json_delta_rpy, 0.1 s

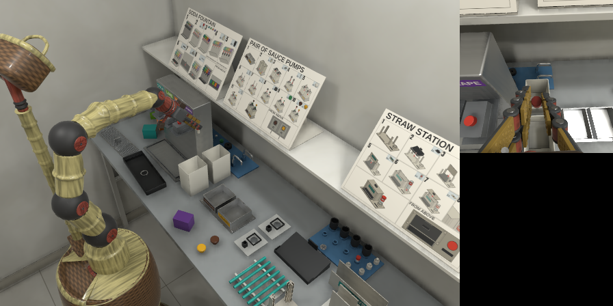R 588 161 363, 64 -1 -77, -1 -100 1, 17. Base. Camera -140 -1034 1398, 46 60 -65, 79 -62 -2

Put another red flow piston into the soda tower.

{"arm": {"position": {"x": -3.9, "y": 26.0, "z": 5.7}, "grip": 0.11}}
